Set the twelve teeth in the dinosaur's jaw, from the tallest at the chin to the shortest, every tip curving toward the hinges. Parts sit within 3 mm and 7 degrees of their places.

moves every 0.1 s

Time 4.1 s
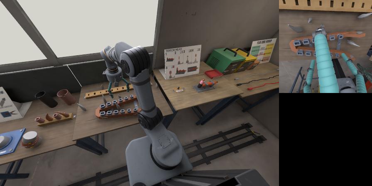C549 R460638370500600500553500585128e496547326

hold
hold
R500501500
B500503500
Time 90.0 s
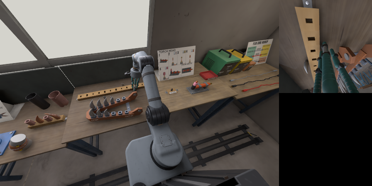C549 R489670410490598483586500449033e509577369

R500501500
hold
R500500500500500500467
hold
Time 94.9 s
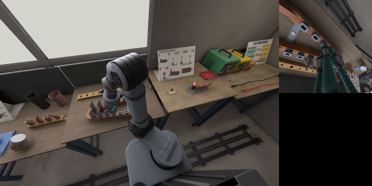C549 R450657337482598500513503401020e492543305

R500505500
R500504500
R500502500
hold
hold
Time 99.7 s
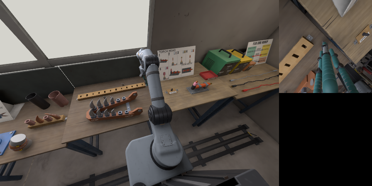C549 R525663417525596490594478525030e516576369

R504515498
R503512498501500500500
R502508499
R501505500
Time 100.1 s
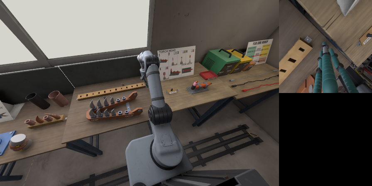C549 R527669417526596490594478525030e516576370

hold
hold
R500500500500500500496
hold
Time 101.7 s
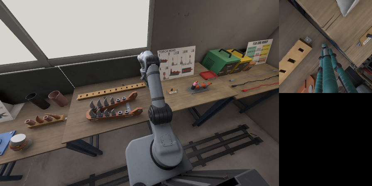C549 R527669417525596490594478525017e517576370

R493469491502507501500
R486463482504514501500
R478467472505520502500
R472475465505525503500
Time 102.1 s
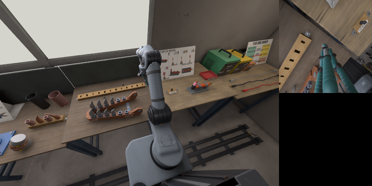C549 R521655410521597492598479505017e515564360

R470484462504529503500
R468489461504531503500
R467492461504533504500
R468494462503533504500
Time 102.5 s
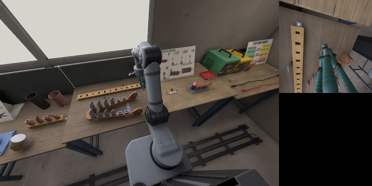C549 R507649393513599492590485459017e512553346

R470494463502533504500
R470494463502534504500
R469494463502534504500
R470495463501533504500
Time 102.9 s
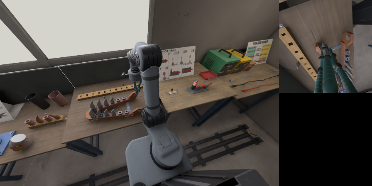C549 R494647377503600493558492419017e508547332

R470495463499533504500
R469494462498534504500
R468494461498533504500
R467495460497532504500
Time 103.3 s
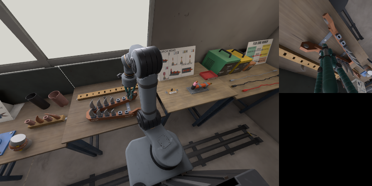C549 R480644360493599493512494401017e505543317

R468498460497530503500
R469501461496527503500
R472508467496522503500
R478514473497517502500
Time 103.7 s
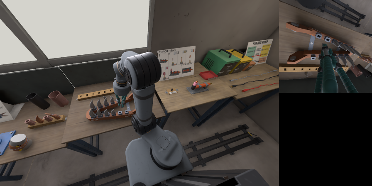C549 R466646344485599493472489405017e501542305

R488515484498509501500
R495513494
R499508499
hold
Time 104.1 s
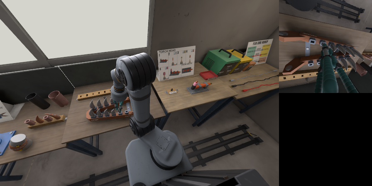C549 R463651339484598492464487408017e498542304

hold
hold
hold
hold
R500501500501499500500
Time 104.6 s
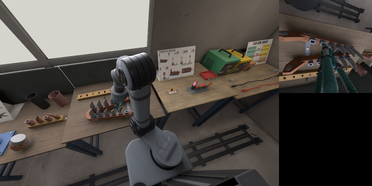C549 R463651339484598493464487407017e498542304

R500503501
R500504501
R500504501
R501505500
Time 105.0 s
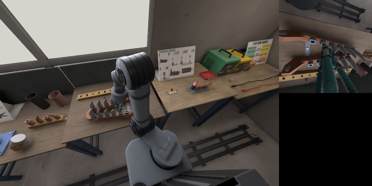C549 R463653340484598493465488407017e497542305

R501505500
R501506500
R501506500
R501505500
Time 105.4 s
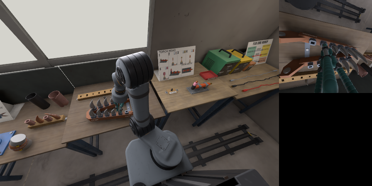C549 R463656340483598493465488407017e497543307

R501505500
R501505500
hold
hold
R500500500500500500500
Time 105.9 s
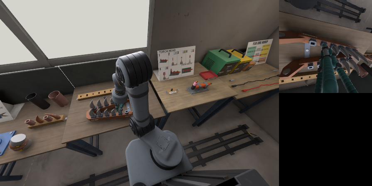C549 R463657340483598493465488407017e496543308

hold
hold
hold
R500500500500500500515
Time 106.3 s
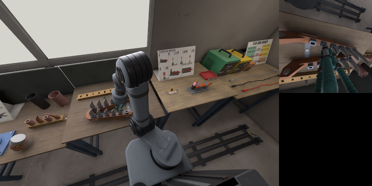C549 R463657340483598493465488407017e496543308

hold
hold
hold
hold
hold
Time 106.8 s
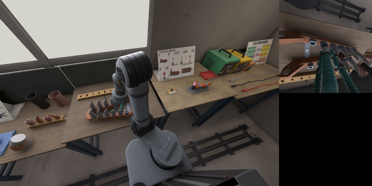C549 R463657340483598493465488407032e496543308

R502493501
R503484502
R504476511501500499500
R503474521502500498528
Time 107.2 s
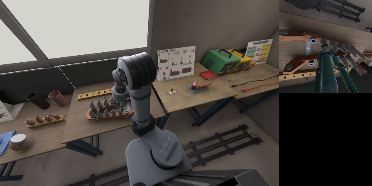C549 R464650342483598494465489407032e499542305

R498485535503500497500
R495498546504501495500
R493506550506501494500
R492509550508500494500
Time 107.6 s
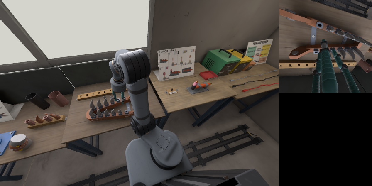C549 R463648360490600500464497407057e494544314

R492509549508500493500
R492510550509501493500
R492511551509501493500
R493510549509500493500
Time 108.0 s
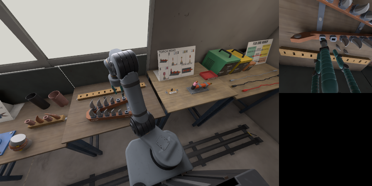C549 R460652381502599511464511407060e485551328

R493509549510500493500
R492509549510500493500
R491510549509500494500
R492510549508501495500
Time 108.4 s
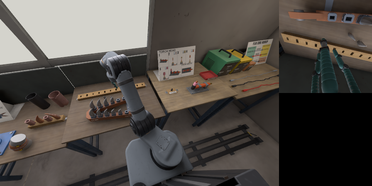C549 R457656403512597522465525410060e477562340

R493509544507500495500
R494508538506500496500
R495505527504500498500
R497503518503499499500
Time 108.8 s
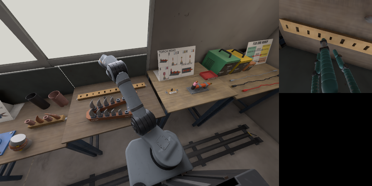C549 R455659419519594528466533412060e472575349

R499502509
R498501503
hold
hold
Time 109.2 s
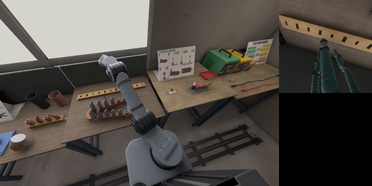C549 R454660421519593530467535412060e471577350

hold
R500506502500500500472
R500513505500499500500
R502519508
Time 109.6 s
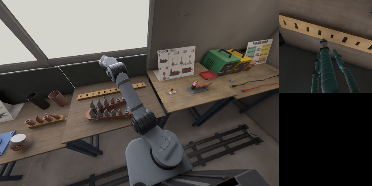C549 R454662422519593530468535412055e471578351

R504521508
R503517506500500500500
R502509503
R501504501
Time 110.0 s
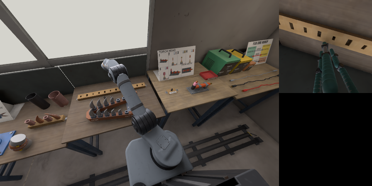C549 R456669425519593530468535412032e471583354

hold
hold
R500500500500500500468
hold
hold
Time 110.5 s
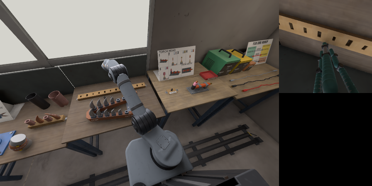C549 R456670425519593530468535412026e471583354

hold
hold
hold
hold
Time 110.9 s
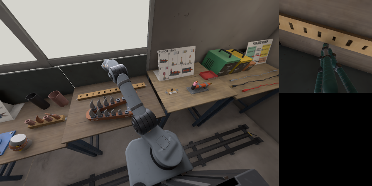C549 R456670425519593530468535412016e471583354

hold
hold
hold
R500490499
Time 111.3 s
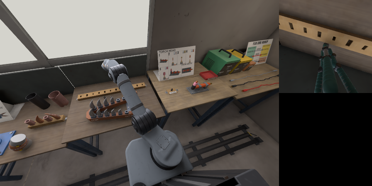C549 R456670425519593530468535412015e471583354

R500479498499498500500
R501472492496488498500
R501471487491478497500
R500475482489471496500
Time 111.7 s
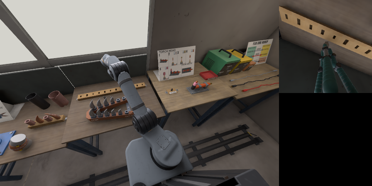C549 R456659422516595527485530406015e474576352

R501482480488468496500
R500486479488466497500
R500489479489466499500
R500492479490466500500
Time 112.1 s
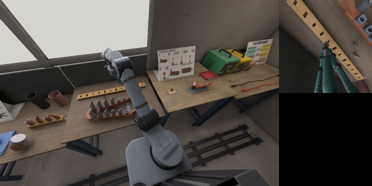C549 R456652413508598517535513407015e480569350

R500493479490466500500
R500494479491466501500
R500495479492465502500
R500496479492465503500
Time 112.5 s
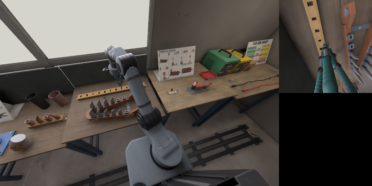C549 R456649404500600506577504436015e485564349

R500496479493465504500
R500497480494465505500
R500497479494465506500
R500497479495465507500
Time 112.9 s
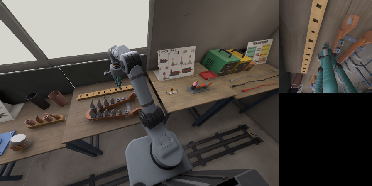C549 R455648394492600495598507484015e490562348

R500497479496465508500
R500497478497465509500
R500497477497466510500
R500498475498466510500
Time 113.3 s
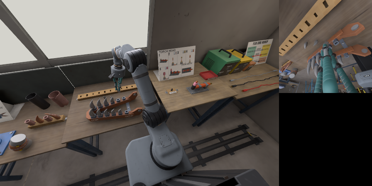C549 R455647386485598485593519530015e496559347

R501499474499467511500
R501502474499470511500
R501504477499474510500
R500508483500483507500
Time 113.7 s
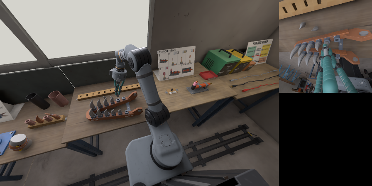C549 R455647374477594474561534571015e500556346

R500509491500492503500
R500506496
hold
R501500500
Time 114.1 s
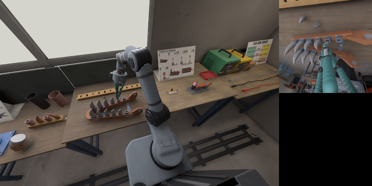C549 R455650371476593473555536575015e501557345

hold
hold
hold
R500501501
R500503501498501501500
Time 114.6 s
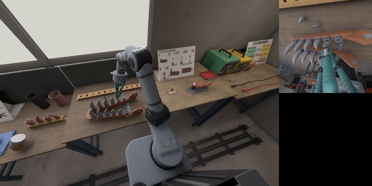C549 R455650371476593473555536575015e501557346

R500505501
R501506501
R501505500
R500505500
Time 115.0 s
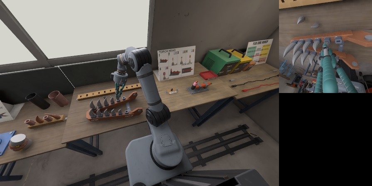C549 R456653371475592471556538574015e501558347

R500505500
R500505500
R500505500500500499500
R500506500
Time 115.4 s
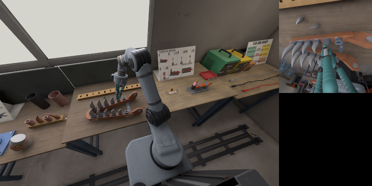C549 R455655371476593471556538574015e500559348

R500506500
R501504500
hold
hold
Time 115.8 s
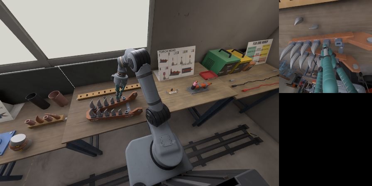C549 R455657371476593471556538574015e499559349

R500501500500500500514
hold
hold
hold
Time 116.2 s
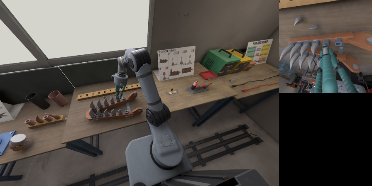C549 R456657371475592471556538574027e500559349

hold
hold
hold
hold
R502493502
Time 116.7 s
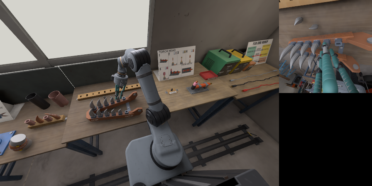C549 R456657371476593471556538574029e500559349

R503484505
R502474510501500499500
R495471514502501498507
R478485514504502496500
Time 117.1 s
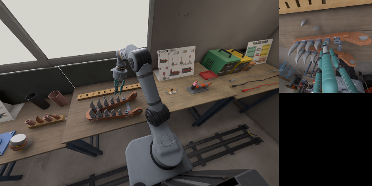C549 R454646377477594474558535574032e500558348

R462504513506502493500
R454516510508502491500
R454520509510503491500
R457520509511504491500
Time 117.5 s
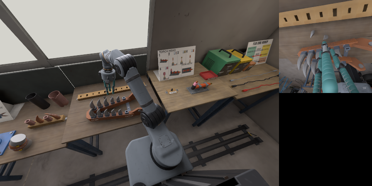C549 R438651381488598483563521575036e483565348

R457520509511504492500
R460519507510503493500
R467516506508502495500
R477511504505501497500
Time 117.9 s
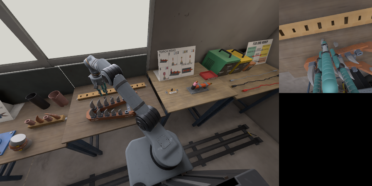C549 R421660384499600498568502574036e465578346

R486507503503501499500
R493504502
hold
hold
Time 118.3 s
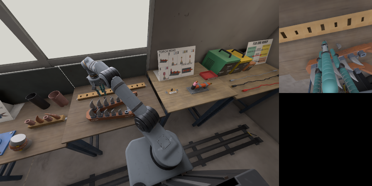C549 R418661385500600499568501573036e461582345

hold
hold
R499509501501498500500
R499518502501497500500
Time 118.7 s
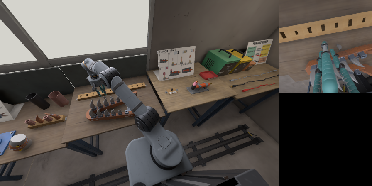C549 R418664385500600500567500574036e461582345

R499525501500498500500
R499526501
R500521500
R500512500
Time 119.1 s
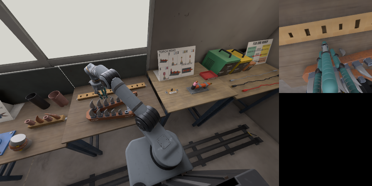C549 R418673385500600500566500575036e460586347

R500506500
hold
hold
R500500500500500500464
R500500500
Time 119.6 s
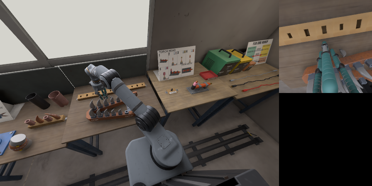C549 R418674385500600500566500575036e460586347

hold
hold
hold
hold
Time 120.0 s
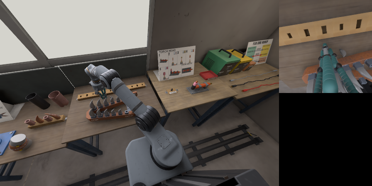C549 R418674385500600500566500575020e460586347

hold
hold
hold
hold
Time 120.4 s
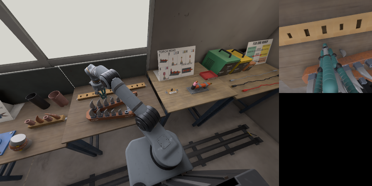C549 R418675385500600500566500575019e460586347

R500491500
R502481500500498500500
R508471498500490500500
R514465497500480500500
